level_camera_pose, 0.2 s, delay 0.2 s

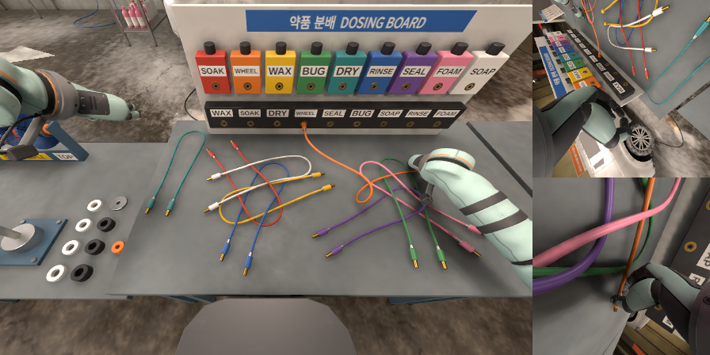R 493 479 373, 79 60 13, -34 27 90, 6, tips 14 36 103, 14 54 93, 2 54 107. L -301 252 344, -42 59 69, -91 -27 -32, 0, tips 15 -31 90, 15 -47 92, 5 -36 62. Base. Head 0 45. Camera 1327, 0 81 59, 100 0 0
R623620343579560513466527590006t500500500i500500500m500500500 L425563336458559569409473468000t500500500i500500500m500500500 B500500500 E500500

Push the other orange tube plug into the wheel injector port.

R623618343579560514464527590000t502527484i501492498m501488496
